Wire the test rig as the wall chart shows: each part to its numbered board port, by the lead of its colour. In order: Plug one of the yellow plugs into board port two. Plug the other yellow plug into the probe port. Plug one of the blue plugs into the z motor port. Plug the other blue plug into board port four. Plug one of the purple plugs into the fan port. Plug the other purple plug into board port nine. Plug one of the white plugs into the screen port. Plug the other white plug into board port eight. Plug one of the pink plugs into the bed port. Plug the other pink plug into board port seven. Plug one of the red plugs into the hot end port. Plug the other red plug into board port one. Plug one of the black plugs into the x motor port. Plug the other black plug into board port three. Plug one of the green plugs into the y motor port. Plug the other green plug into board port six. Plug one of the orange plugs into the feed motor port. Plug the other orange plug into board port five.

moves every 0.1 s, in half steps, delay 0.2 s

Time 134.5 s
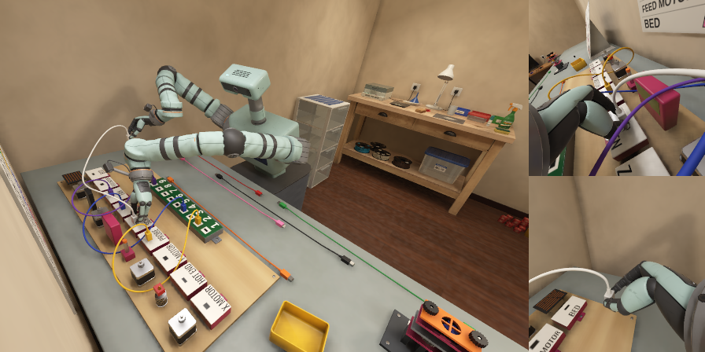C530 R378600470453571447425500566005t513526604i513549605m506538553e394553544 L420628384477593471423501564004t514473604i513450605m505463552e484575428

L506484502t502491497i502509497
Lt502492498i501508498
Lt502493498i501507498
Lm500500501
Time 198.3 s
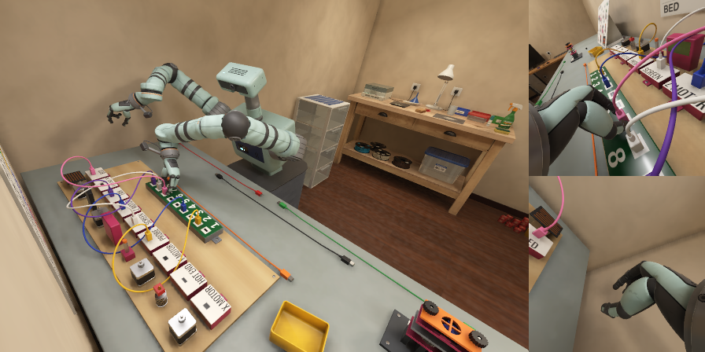C530 R359594485462590521412472461018t512518605i513561605m505537562e390553560 L427628424477593470423501563003t514472604i513450605m506462552e485563433

hold
L504500500t502472486i506529484
L504496502t501479492i504522490
L504492502t501483494i503518493
L504490502t500487496i502515495
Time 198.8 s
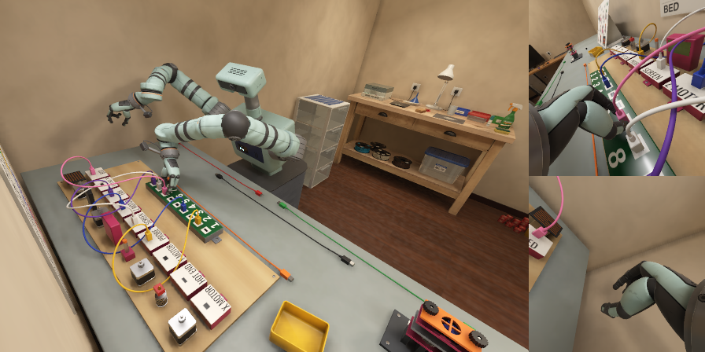C530 R359594485462590521412472461018t512518605i513561605m505537562e390553560 L428628424477593470423501563004t514472604i514450605m506462552e486563433

L504488502t500489497i502512496
L504486502t501490497i502511496
Lt501491498i502510497
Lt501492498i501508497
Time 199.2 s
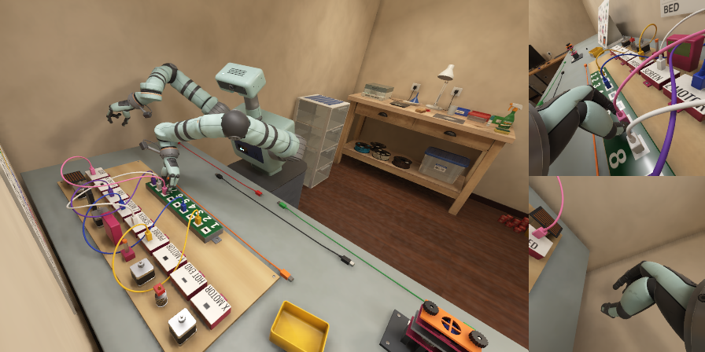C530 R359594485462590521412472461018t512518605i513561605m505537562e390553560 L428627424477593470423501563005t513474604i513450606m506462552e486562433

Lt501493498
Li501507498m500500501
Lt501495499i501505499
Lt500498500i500502500
Lt500501500i500500499m500500499
Lt500501500i500499500m500500499
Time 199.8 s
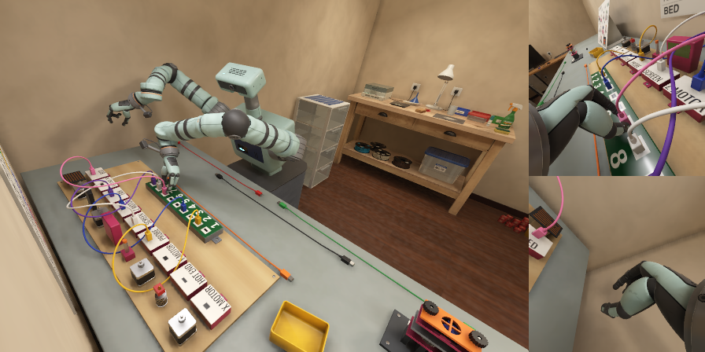C530 R359594485462590521412472461018t512518605i513561605m505537562e390553560 L428626424477593470423501563006t513474605i513449606m506462553e486562433

Lt500502500i500498500
Lt500503500i500498500
Lt500505500i500494500m500500502
Lt500506500i500492500m500500503
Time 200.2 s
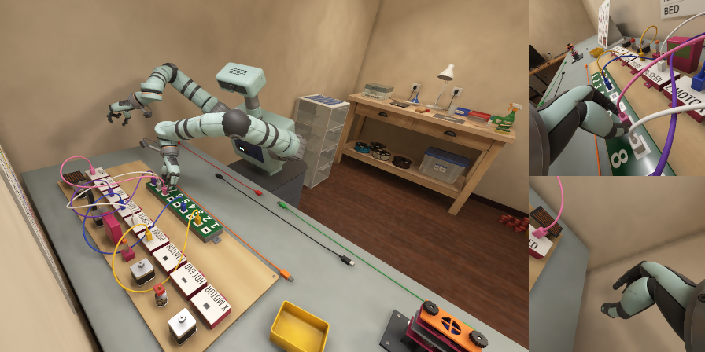C530 R359594485462590521412472461018t512518605i513561605m505537562e390553560 L428626424477593470423501563010t513477605i513447606m506462552e486561433

Lt500504500m499500506
hold
Li500499500m500500505
Lm500500502
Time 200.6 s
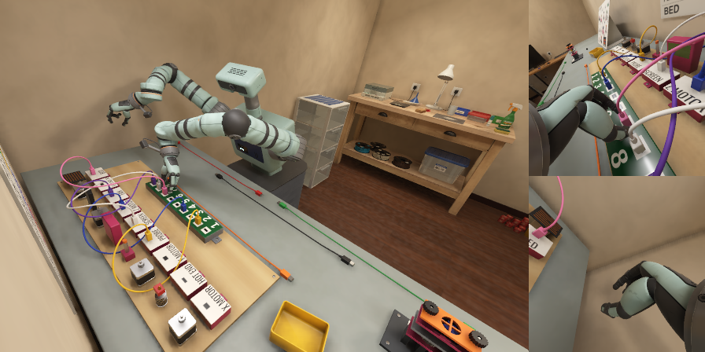C530 R359594485462590521412472461018t512518605i513561605m505537562e390553560 L428626424477593470423501563018t513481605i513439606m505462557e486562433

Li500501499m500500502
Lm500500502
hold
L504494502t500501499
L508490507m500501501
L517476517
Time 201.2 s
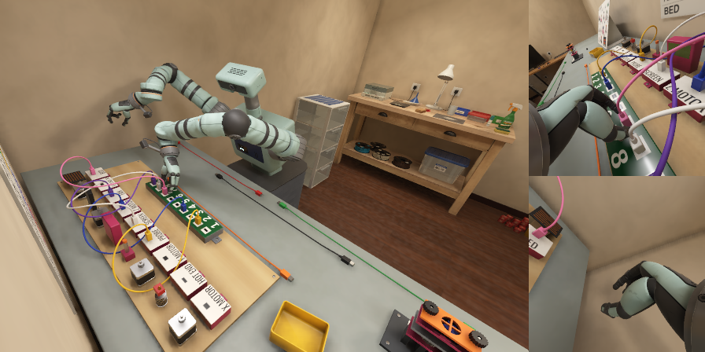C530 R359594485462590521412472461018t512518605i513561605m505537562e390553560 L428626424477593471423501563018t513481605i513440605m505463561e486561433

L526462526e512480501
L533458518500506494500
L536460504501514486500
L539464481502524476500
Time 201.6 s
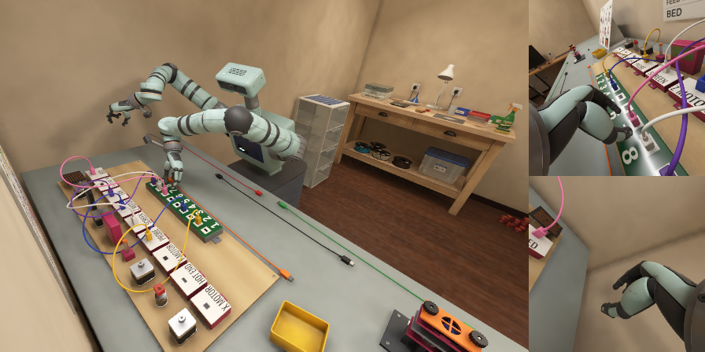C530 R359594485462590521412472461018t512518605i513561605m505537562e390553560 L431620428477593471423501564018t513482604i513440605m505464562e490556433

L543470461502534466500
L545474451503540462500
L544474449503540462500
L544472449503540462500
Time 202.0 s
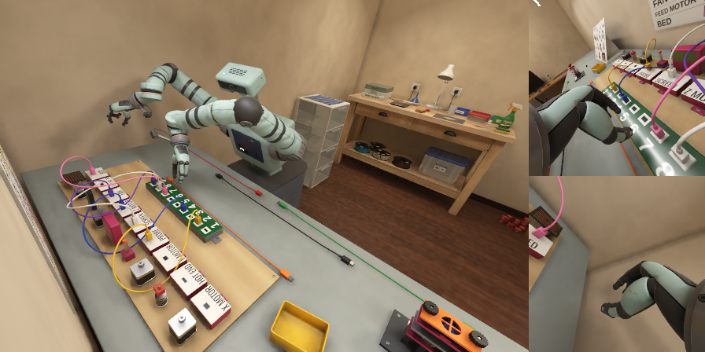C530 R359594485462590521412472461018t512518605i513561605m505537562e390553560 L442613421493597477444516582018t513482604i513440605m505464562e498548432

L543474451503540462500
L543474451502540464500
L545474451502540464500
L545476451503540462500e548496475
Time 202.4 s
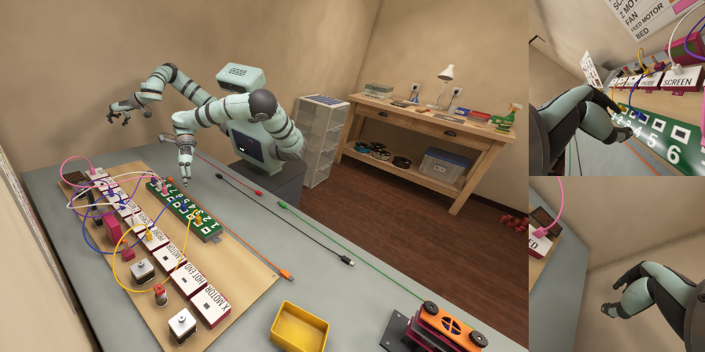C530 R359594485462590521412472461018t512518605i513561605m505537562e390553560 L450608412512597478474524593018t513482604i513440605m505464562e509541430

L543476451503540462500e548504469
L543476451503542462500e552506469
L543476451501542462500e554506474
L545476453501540462500e554510474
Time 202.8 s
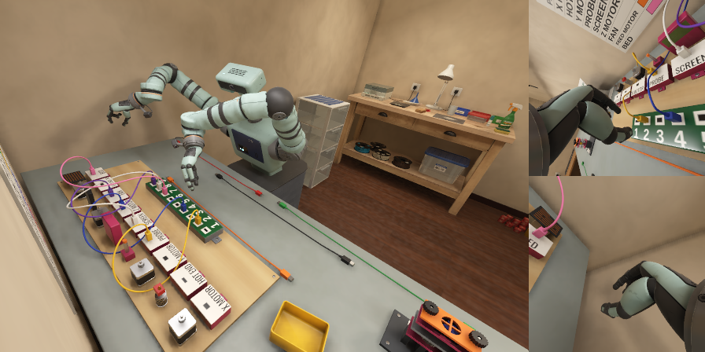C530 R359594485462590521412472461018t512518605i513561605m505537562e390553560 L461603401531591474511523597018t513482604i513440605m505464562e521540425

L545476453503540462500e556512474
L545476453502540464500
L545478455502538464500
L536482464502532470500
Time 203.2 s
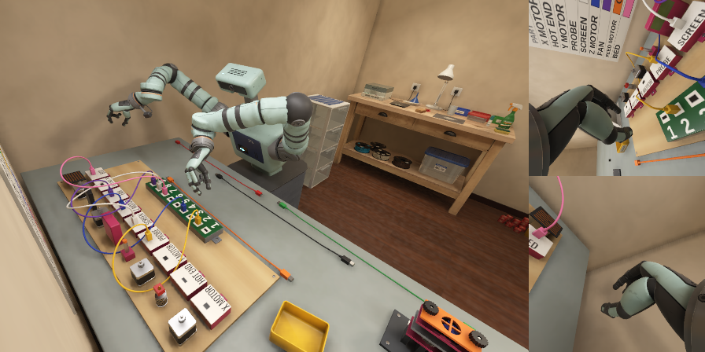C530 R359594485462590521412472461018t512518605i513561605m505537562e390553560 L472598388548579462550511586018t513482604i513440605m505464562e535542421

L526486476501522480500
L513492487501512490500
L504494498
L502496502
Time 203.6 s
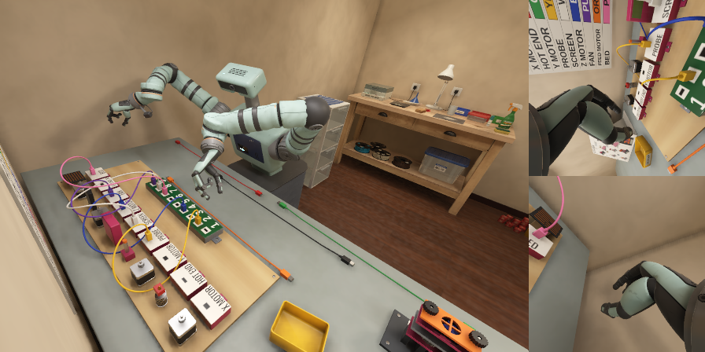C530 R359594485462590521412472461018t512518605i513561605m505537562e390553560 L478595382553572454565500576018t513482604i513440605m505464562e543542420

hold
hold
B494500500
B484499500
L506492506498500500500 B474499499
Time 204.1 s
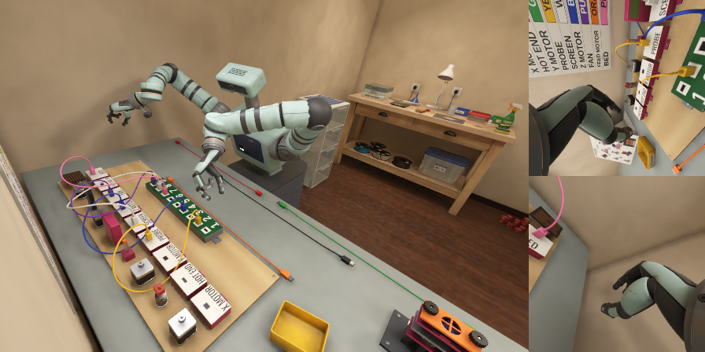C530 R359595485462590522412472461018t512518605i513561605m505537562e390553561 L478595382553572454566500575018t513482604i513440605m505464562e544542420

B464499499
B454499499
B447498499
B442498499
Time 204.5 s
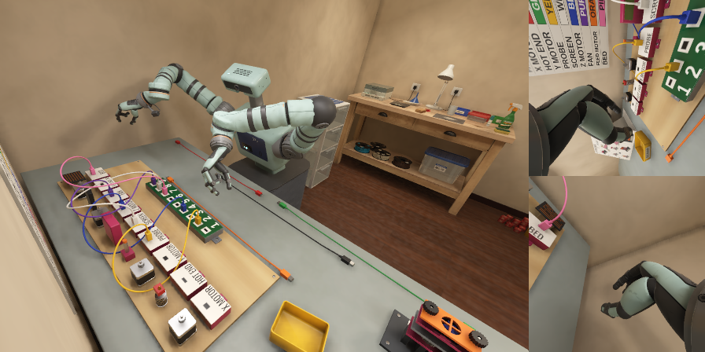C530 R367594496462590521412472462018t512518605i513561605m505537562e400553574 L486595392553571453566500575018t513482604i513440605m505464562e553542433

B437498499
B435498498
B435498498
R502496502 B437498498
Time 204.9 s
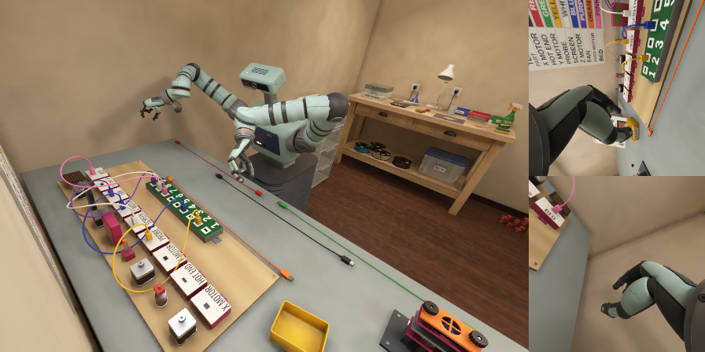C530 R384594517462590522412472462018t512518605i513561605m505537562e417553595 L502595413553571453566500575018t513482604i513440605m505464562e570542454

B440498499
B446498499
B453498499
B461499499
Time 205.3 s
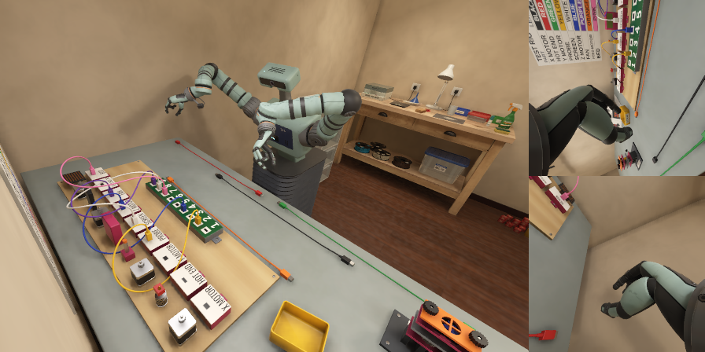C530 R401594540462590522412472462018t512518605i513561605m505537562e434553616 L519594435552571453567501575018t513482604i513440605m505464562e585542474

B471499499
B482499500
B492500500
hold
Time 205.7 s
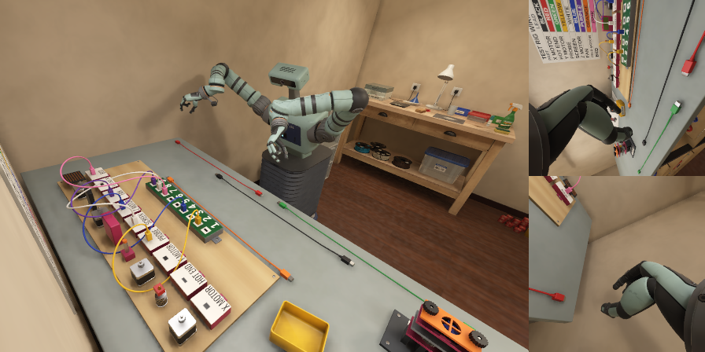C530 R411594553462590522412472463018t512518605i513561605m505537562e442553627 L528594448552571453567501574018t513482604i513440605m505464562e593542485

hold
hold
hold
hold
